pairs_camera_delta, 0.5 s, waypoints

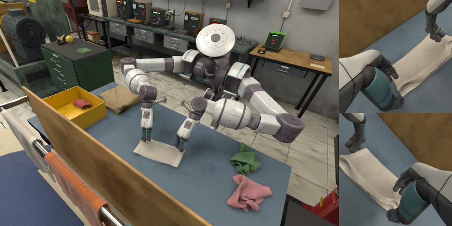R -124 128 1067, -3 74 67, -14 66 -74, 51, tips 21 22 153, 30 94 154, 6 94 154. L 78 175 1014, -1 75 66, 52 -56 65, 49, tips 21 -23 153, 30 -92 155, 6 -93 154. Base. Camera 825, 5 -79 -61

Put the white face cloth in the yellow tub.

R: position x=+19 y=+6 z=-28 rotation rx=-3.1 ry=-20.7 rz=-15.9 grip=+5 thumb thumb_x=+1 thumb_y=-4 thumb_z=+0 index index_x=+0 index_y=+3 index_z=+0 middle middle_x=+0 middle_y=+3 middle_z=+0 | L: position x=+79 y=-8 z=-49 rotation rx=-3.3 ry=+10.5 rz=+10.9 grip=+1 thumb thumb_x=+0 thumb_y=+0 thumb_z=+0 index index_x=+0 index_y=+0 index_z=+0 middle middle_x=+0 middle_y=+0 middle_z=+0 | base forward=+0 left=+0 turn_left=+0.0
